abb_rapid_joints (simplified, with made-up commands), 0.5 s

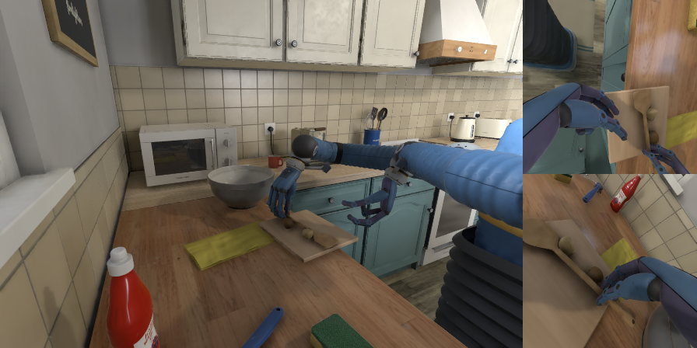R joints 63 79 -45 125 77 -70 23, 604 -422 41, 0 -2 -100, 93 36 0, 8, tips 15 35 145, 23 59 142, 6 58 142, -11 56 137. L joints 108 -3 -89 122 -112 97 85, 460 -283 87, 81 -47 -36, 16 -41 90, 30, tips 15 -19 144, 24 -64 142, 6 -64 142, -8 -32 71. Torso joints 275. Camera 961 269 416, -35 -89 -29, -93 37 -1
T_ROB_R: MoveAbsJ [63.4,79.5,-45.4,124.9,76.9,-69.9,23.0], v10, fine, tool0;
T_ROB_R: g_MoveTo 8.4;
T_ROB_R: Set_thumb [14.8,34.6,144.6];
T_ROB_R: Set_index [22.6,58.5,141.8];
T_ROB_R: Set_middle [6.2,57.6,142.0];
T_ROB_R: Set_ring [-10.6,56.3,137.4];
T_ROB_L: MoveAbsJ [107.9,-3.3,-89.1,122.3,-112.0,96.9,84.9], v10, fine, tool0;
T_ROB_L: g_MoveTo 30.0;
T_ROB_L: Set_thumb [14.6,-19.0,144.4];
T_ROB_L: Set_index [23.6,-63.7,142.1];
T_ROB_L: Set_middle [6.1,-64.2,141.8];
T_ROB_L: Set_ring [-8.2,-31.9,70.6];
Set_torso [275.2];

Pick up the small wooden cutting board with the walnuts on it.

T_ROB_R: MoveAbsJ [63.4,79.4,-45.4,124.9,76.8,-69.9,23.1], v10, fine, tool0;
T_ROB_R: g_MoveTo 0.0;
T_ROB_R: Set_thumb [14.8,48.6,142.9];
T_ROB_R: Set_index [21.7,51.4,139.2];
T_ROB_R: Set_middle [6.0,53.3,140.4];
T_ROB_R: Set_ring [-10.5,54.0,136.6];
T_ROB_L: MoveAbsJ [99.9,-8.7,-90.6,121.2,-118.2,102.2,113.5], v150, fine, tool0;
T_ROB_L: g_MoveTo 29.9;
T_ROB_L: Set_thumb [14.5,-19.2,144.5];
T_ROB_L: Set_index [23.4,-64.3,142.1];
T_ROB_L: Set_middle [6.1,-64.3,141.9];
T_ROB_L: Set_ring [-8.1,-31.8,70.7];
